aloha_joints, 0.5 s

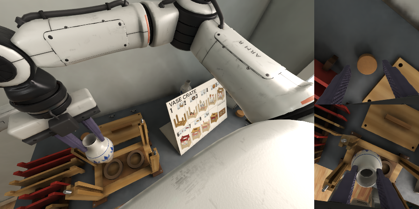R joints 109 3 -93 95 108 -87 82, 357 64 264, 1 0 -100, 16 -99 0, 40. L joints 84 23 -104 64 -88 73 -100, 571 171 56, 0 0 -100, 62 -78 0, 70. Torso joints 390. Base. Head -30 47. Camera 139 -40 579, 59 -34 -73, -50 -87 0
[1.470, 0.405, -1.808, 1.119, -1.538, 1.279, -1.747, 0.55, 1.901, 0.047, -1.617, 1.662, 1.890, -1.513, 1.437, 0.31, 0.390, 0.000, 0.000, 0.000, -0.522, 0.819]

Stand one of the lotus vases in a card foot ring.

[1.470, 0.406, -1.808, 1.122, -1.539, 1.278, -1.746, 0.55, 1.821, 0.012, -1.692, 1.749, 1.802, -1.415, 1.552, 0.24, 0.390, 0.000, 0.000, 0.000, -0.521, 0.819]
